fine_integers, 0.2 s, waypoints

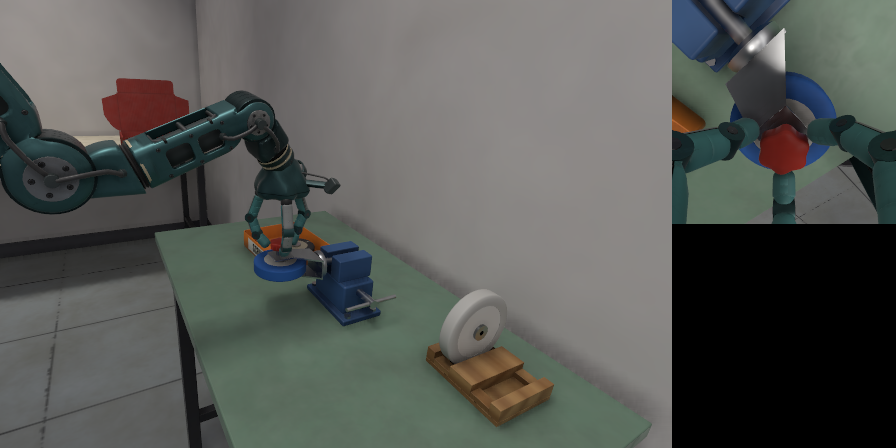R 544 120 147, 0 0 -100, -89 -45 0, 42, tips 0 -30 152, 25 15 152, -25 14 152. Base. Camera 367 -528 446, 38 85 -36, 92 -38 6
54432,12011,14744,26763,-16432,-38,4223,0,-3020,15193,2516,1453,15171,-2511,1450,15157,0,0,0

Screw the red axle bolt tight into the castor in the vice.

54428,12006,14636,29324,-10992,-73,4469,0,-3120,15193,2716,1553,15171,-2678,1530,15211,-2,0,1
